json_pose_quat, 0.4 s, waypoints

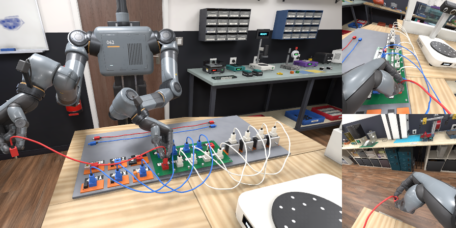R 722 -271 181, 64 27 -72, 12 -96 -25, 0, tips 12 35 123, 24 57 125, 6 45 64, -14 43 56. L 670 112 68, 71 3 -70, 28 -93 24, 0, tips 16 -39 124, 24 -52 125, 6 -44 70, -13 -41 62. Base. Camera 1190 36 444, -90 17 -41, 19 98 -1
{"right": {"position": [0.722, -0.271, 0.181], "rotation": [0.139, -0.928, -0.011, -0.345], "gripper": 0.000, "thumb": [0.012, 0.035, 0.123], "index": [0.024, 0.057, 0.125], "middle": [0.006, 0.045, 0.064], "ring": [-0.014, 0.043, 0.056]}, "left": {"position": [0.670, 0.112, 0.068], "rotation": [0.056, 0.905, 0.177, 0.383], "gripper": 0.000, "thumb": [0.016, -0.039, 0.124], "index": [0.024, -0.052, 0.125], "middle": [0.006, -0.044, 0.070], "ring": [-0.013, -0.041, 0.062]}, "base": [0.000, 0.000, 0.000]}

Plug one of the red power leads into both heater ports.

{"right": {"thumb": [0.016, 0.047, 0.120], "index": [0.023, 0.045, 0.120], "ring": [-0.013, 0.042, 0.056]}, "left": {"position": [0.670, 0.112, 0.057], "rotation": [0.055, 0.905, 0.177, 0.382], "thumb": [0.018, -0.052, 0.119], "index": [0.023, -0.042, 0.120], "middle": [0.006, -0.044, 0.065], "ring": [-0.013, -0.042, 0.057]}}
